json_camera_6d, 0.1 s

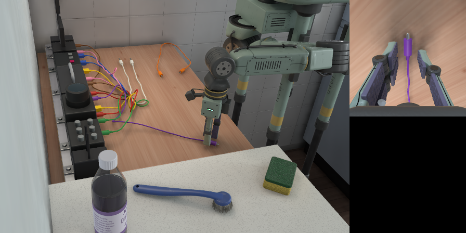R 105 59 1147, -6 82 56, -33 51 -79, 31. Base. Camera 714, 7 -83 -56
{"arm": {"position": [0.105, 0.059, 1.147], "rotation": [0.940, 0.239, -0.242, -0.334, 0.513, -0.791], "gripper": 0.031}, "base": [0.000, 0.000, 0.000]}

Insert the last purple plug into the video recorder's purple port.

{"arm": {"position": [0.104, 0.066, 1.153], "rotation": [0.940, 0.239, -0.243, -0.335, 0.510, -0.792], "gripper": 0.031}, "base": [0.000, 0.000, 0.000]}
